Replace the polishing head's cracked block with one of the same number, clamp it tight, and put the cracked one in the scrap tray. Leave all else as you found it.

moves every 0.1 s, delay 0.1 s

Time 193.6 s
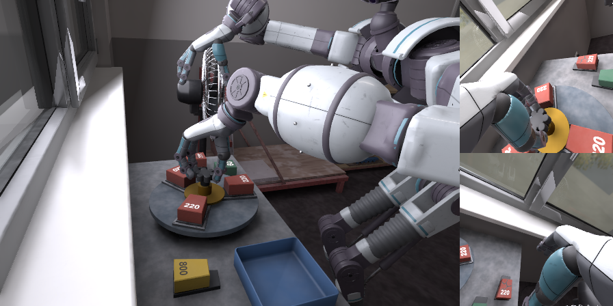C524 R483544485499600500400499506119t521486652i530630654m506630655e527509597 L488586414500600500591500458041t522475654i530412655m506414655e589529317

Lt500492499i500505499m500502499
Lt502475495i500513496m500506497
Lt503469493i500518496m501507497
L500500500500501500500t502475494i499515496m501504498
L499500501500505500500t503474493i499518495m500504498
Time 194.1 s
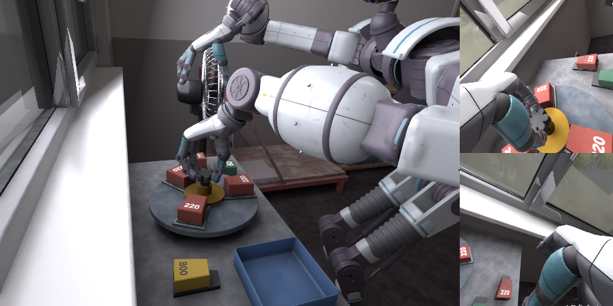C524 R483544485499600500400499506119t521486652i530630654m506630655e527509597 L488586413500600500591501458035t521472653i531414655m506421653e589529316

L499501501500510500500t504470492i499520494m500505498e498496501
L499501501500514499500t505468490i499523493m500506498
L499500501500518500500t506466489i499524492m501506498
L499500502500520500500t504466489
L499500503500521500500
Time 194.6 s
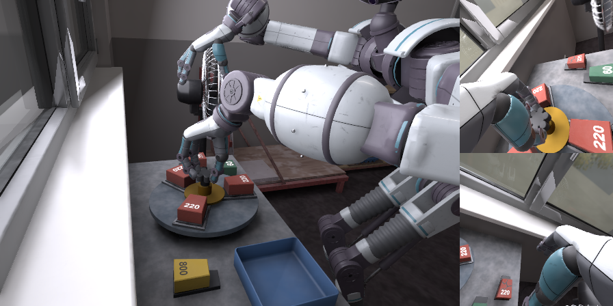C524 R483544485499600500400499506119t521486652i530630654m506630655e527509597 L488586413499600500580500440030t525470653i530415654m506423652e589528316

L499500503500521500500t499467489i499525492
L500501503500521500500
L500501503501522500500
L500501503501521499500
L500501503500517499500t495467489m501503499
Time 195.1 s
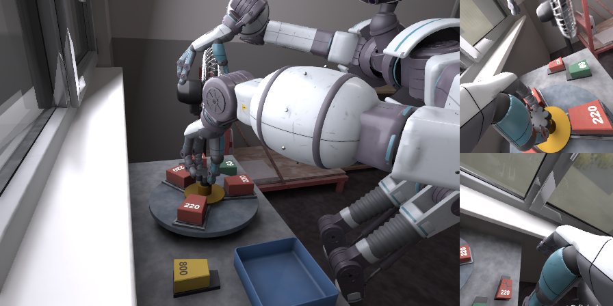C524 R483544485499600500400499506119t521486652i530630654m506630655e527509597 L488586413499600500558500419030t528470653i529414654m506424652e587529317

L501501504500512500500
L501501503500509500500t492467489
L501501503500508500500
L501501503500508500500
L501501503500508500500t490467489
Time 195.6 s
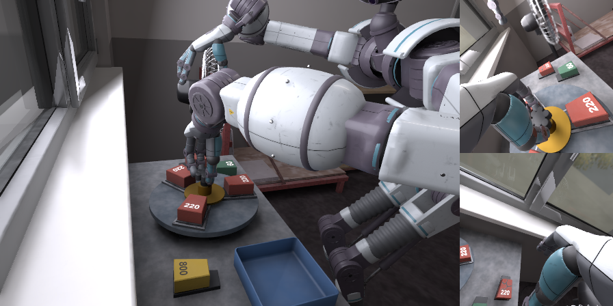C524 R483544485499600500400499506119t521486652i530630654m506630655e527509597 L487586414499600500542500409030t529470653i529414654m506425652e583530319

L501501503500508500500
L501501503500508500500
L500500500500500500500t489467488m501502499
hold
Lt488467488
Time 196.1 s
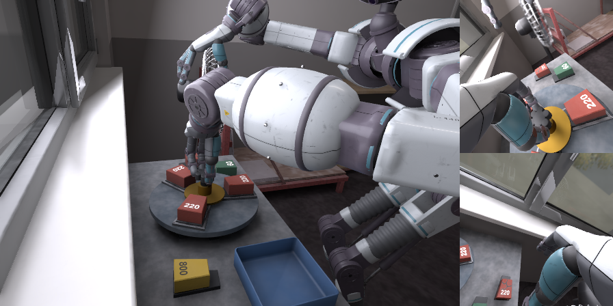C524 R483544485499600500400499506119t521486652i530630654m506630655e527509597 L487586414500600500540500408030t528469653i529414654m506424652e583530319

hold
hold
L499499501t495471491i500523493
Lt494487497i500511498m500501500
Lt499500500i499500500m500499500
L500497501t499500500i500499500
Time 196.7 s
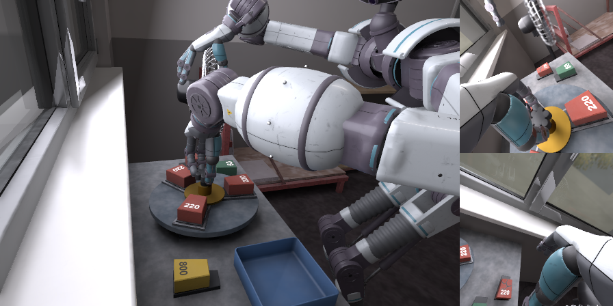C524 R483544485499600500400499506119t521486652i530630654m506630655e527509597 L487586414499600500540500409031t528470653i529413655m506424653e583530319

L500485502t499500500
L499474506t499500500i500500499m500498500
L496473523500502500500t499501500i500499500m500498500
L492485541t497504500i500494500m500490501
L488499554500503500500t496507500i500491500m500485501e457507518
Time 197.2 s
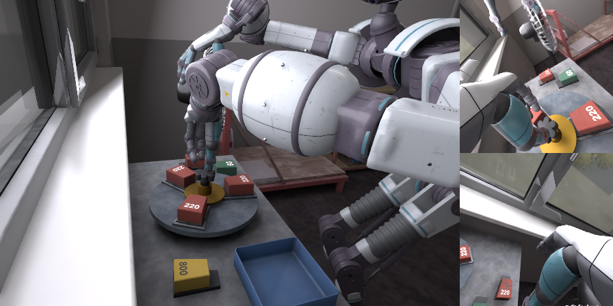C524 R483544485499600500400499506119t521486652i530630654m506630655e527509597 L486577422499600500538500407038t527473653i529410654m505419653e576530321

L487508558t495509500i500489500m500484501e454508522
L488513559500502500500t496510500i500489500m500486501e454511525
L489513559500502500500t498509500i500491500m500489501e455513527
L489513558500502500500t499506500i500496500e455511530
L489513559500502500500e456510532
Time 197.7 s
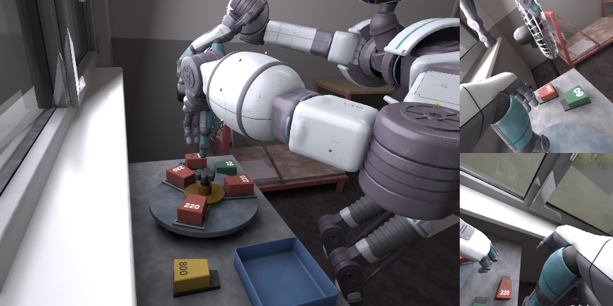C524 R483544485499600500400499506119t521486652i530630654m506630655e527509597 L482582448500600499535499406068t522485653i529396654m505399655e558534332

L488513559501502501500i500502500e458511534
L488515558501502501500e460512536
L490522553500503500500e465514535
L491527546e471516533
L494529534500502501500e481516524
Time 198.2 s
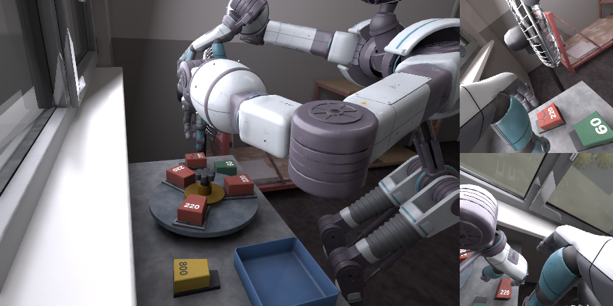C524 R483544485499600500400499506119t521486652i530630654m506630655e527509597 L477590476501600499531499405070t522487653i529397654m505397655e538540350

L496526521501501501500
L498516509
hold
hold
hold
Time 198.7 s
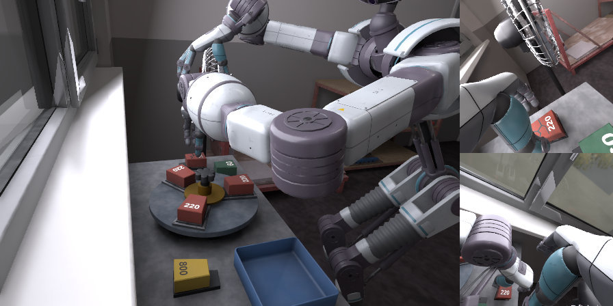C524 R483544485499600500400499506119t521486652i530630654m506630655e527509597 L476599484500600500530500405070t522487653i529397654m505397655e532546358

hold
L500508500t500496500i500504500m500504500
L501515500t500492500i500507500m500507500
L501521500t500490500i500510500m500510500
L501520500t500489500i500510500m500511500
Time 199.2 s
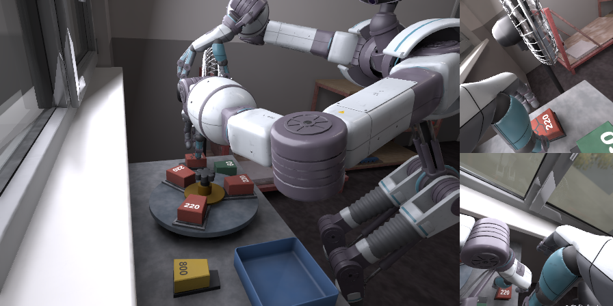C524 R483544485499600500400499506119t521486652i530630654m506630655e527509597 L476602484500600500530500405059t522482653i529402654m505402655e533547358

L501519500t500490500i500511500m500511500
L501516500t499500500i501506500m500505500
L501511500500501500500t500501500i501501500m500501500
L501506500t501487497i500508498m500504498
Lt503471494i499516496m501508497
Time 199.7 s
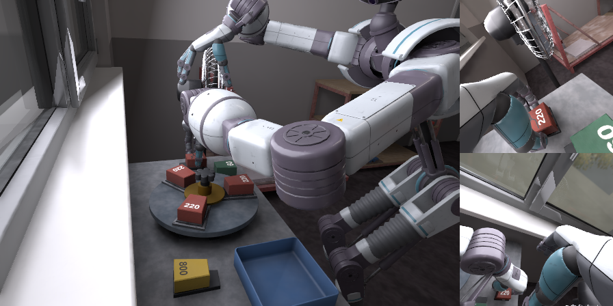C524 R483544485499600500400499506119t521486652i530630654m506630655e527509597 L477610484500600500529500404045t521477653i530411655m505412654e534551359

Lt504461489i499523493m501512496
Lt504463490
Lt504462489i500525493m500513496
hold
hold
hold
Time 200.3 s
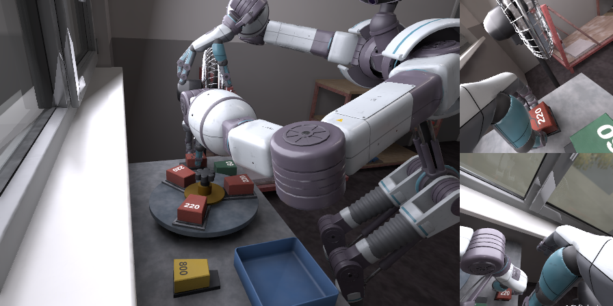C524 R483544485499600500400499506119t521486652i530630654m506630655e527509597 L477610484500600500529500404042t521475653i530411654m505413654e534551359

L499500499
hold
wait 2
L503487499e500490496
L508473497
L518459494
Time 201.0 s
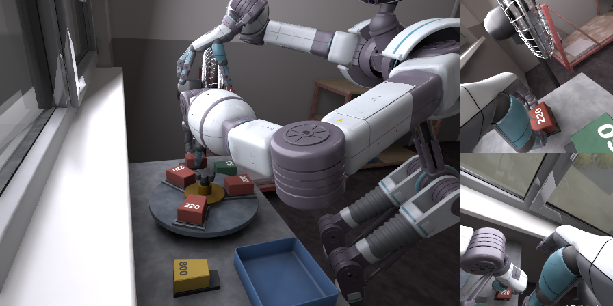C524 R482544485500600500400500506119t521486652i530630654m506630655e527509597 L477607484500600500529500404042t521475653i530411654m505413654e534548357

L528456491
L533453488
L534455483e518476476
L534461475
L533469466
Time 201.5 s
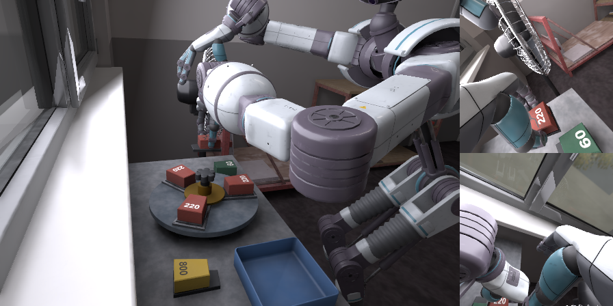C524 R483544485499600500400499506119t521486652i530630654m506630655e527509597 L489588479499600500529500404042t521475653i530412654m505413654e539540349

L530480457
L526489450
L523497446e552489465
L521501445e555489467
L520502445500499499500e557488470
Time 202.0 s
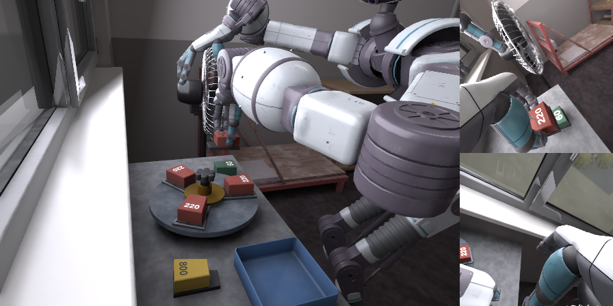C524 R483544485499600500400499506119t521486652i530630654m506630655e527509597 L503579454499600500529500404042t521475653i530412654m505413654e565532327

L519503445e558489473
L519503444e557487478
L520503444
L520502445
L519502445
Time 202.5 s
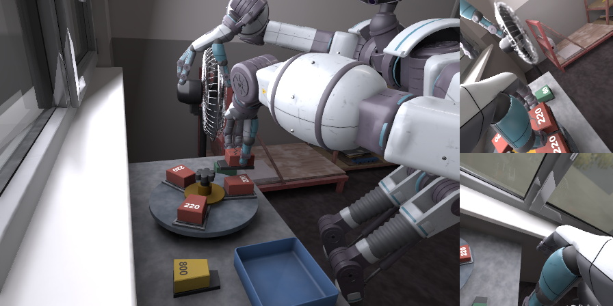C524 R483544485499600500400499506119t521486652i530630654m506630655e527509597 L511581429499600500530501405042t521475653i530412654m505413654e588528317

L519503445
L519503445
L520503445
L519502445
L520503446t505462488e544487501
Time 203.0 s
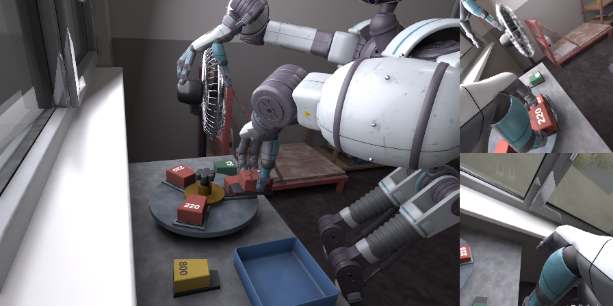C524 R483544485499600500400499506119t521486652i530630654m506630655e527509597 L520582401499600501530501404042t521475653i530412654m505413654e616519311

L519503446
L519503446
L519506446
L519513450499500499500
L517521457
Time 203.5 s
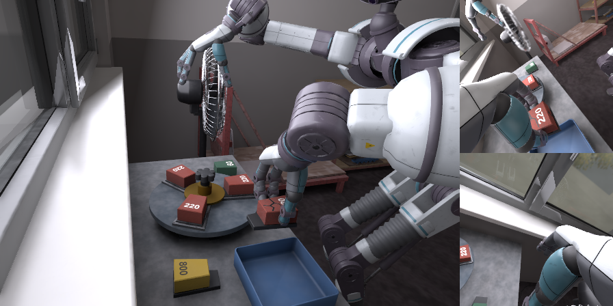C524 R483544485499600500400499506119t521486652i530630654m506630655e527509597 L528584374499600501529501404042t522475653i530411654m505413654e637513312

L513524469
L509522480e507502501
L504513491e503503500
L501505497
hold
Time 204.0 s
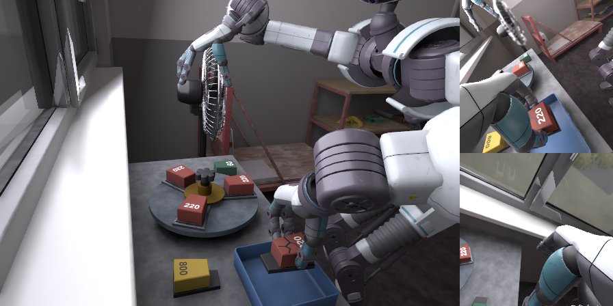C524 R482544485499600500400499506119t521486652i530630654m506630655e527509597 L534594359500600501530501404042t522475653i530411654m505413654e643511313

hold
hold
hold
L498507502499500501500
L495516504
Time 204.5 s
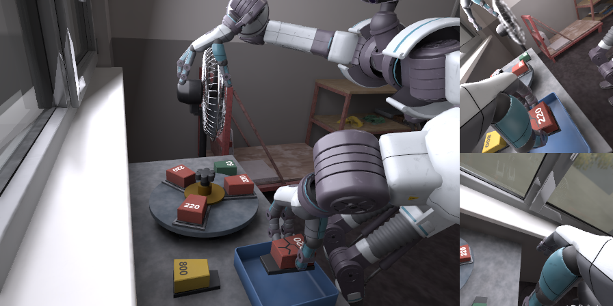C524 R483544485499600500400499506119t521486652i530630654m506630655e527509597 L533595359499600500530500404042t522475653i530411654m505413654e643511312

L496523504499500501500
L498525502
L501524500
L501520500
L500514500
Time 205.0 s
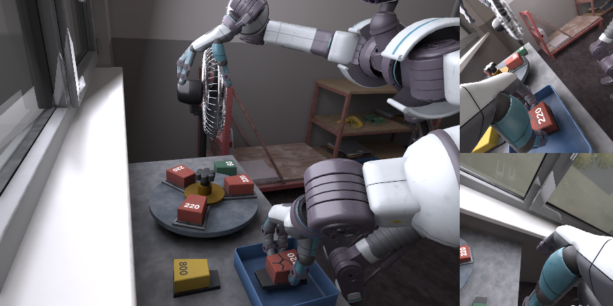C524 R482544485499600500400499506119t521486652i530630654m506630655e527509597 L532606360499600499530499405042t522475653i530411654m505413654e639512312

L500509500t503472493i499520495m501510497
Lt501490498i500507499m500503499
L500500500t500501500i500499500m500499500
hold
Li500499500m500499500
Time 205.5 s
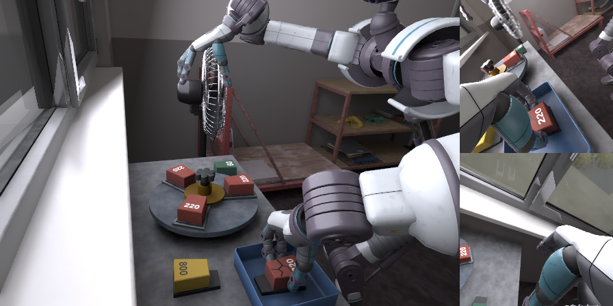C524 R483544485499600500400499506119t521486652i530630654m506630655e527509597 L532609360499600499530499404047t522478653i530409655m506412654e637513312

Lt500499500i500499500m500499500
Lt500502500i500497500m500497500
Lt500505500i500493500m500493500
L500496500t500509500i500491500m500490500
L500486500t500509500i500490500m500489500
L501472500500499500500t499499500i500499500m500498500
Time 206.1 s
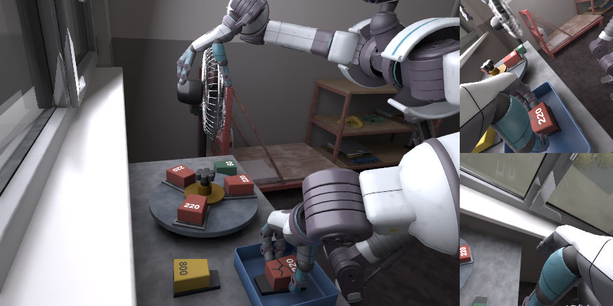C524 R483544485499600500400499506119t521486652i530630654m506630655e527509597 L532608360499600499530499404062t522484653i530401655m505402654e638512312

L503459501500497500500t499499500i500499500m500499500e517495504
L506452504500493500500t500502500i500496500m500496500e525493506
L511450506500488500500t500508500i500491500m500492500e533491508
L514449508501484500500t500510500i500490500m500490500
L516450508501482499500t500510500i500491500m500491500
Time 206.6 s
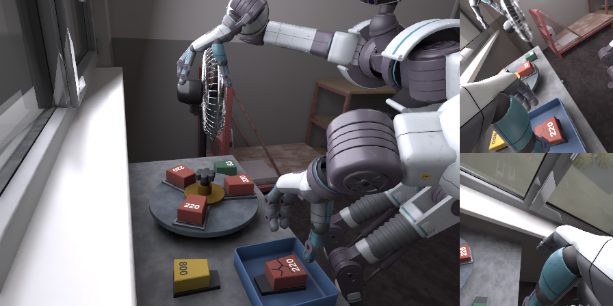C524 R482544485499600500400499506119t521486652i530630654m506630655e527509597 L536584362499600498544499410079t521491653i530391655m505393655e652508315

L516452508501483499500i500496500
L514455507501484500500
L512462506502486500500
L509472505501489500500
L505482503501493499500
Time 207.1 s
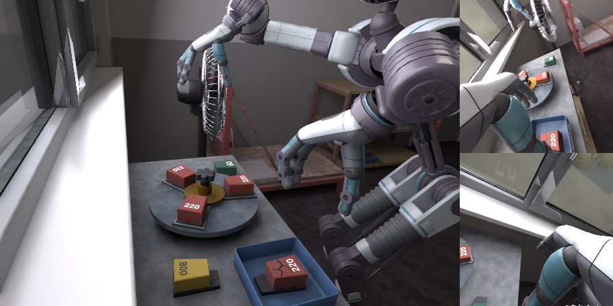C524 R483544485499600500400499506119t521486652i530630654m506630655e527509597 L543563365499600499566500424090t521498653i530387655m505387654e667501320

L502492501
hold
hold
L500500500
hold
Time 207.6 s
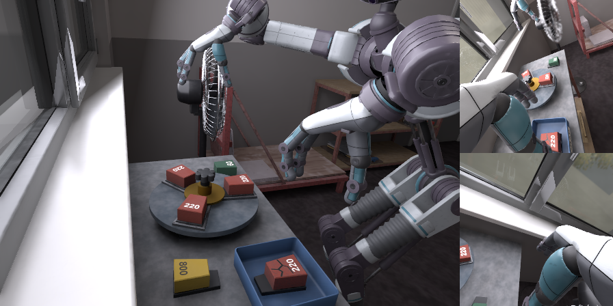C524 R482544485499600500400499506119t521486652i530630654m506630655e527509597 L544561366500600500567500426090t521498653i530387655m505387654e668500321

hold
hold
hold
hold
hold
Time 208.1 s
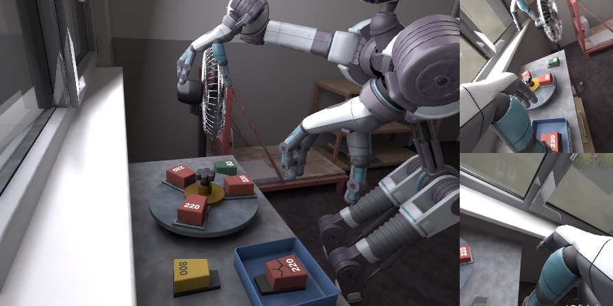C524 R483544485499600500400499506119t521486652i530630654m506630655e527509597 L544561366500600500567500426090t521498653i530387655m505387654e668500321

hold
hold
hold
hold
hold
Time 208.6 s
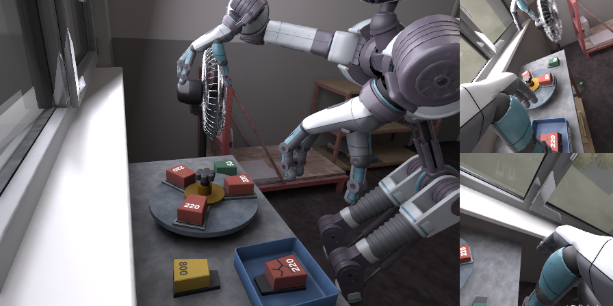C524 R483544485499600500400499506119t521486652i530630654m506630655e527509597 L544561366500600500567500426090t521498653i530387655m505387654e668500321

done
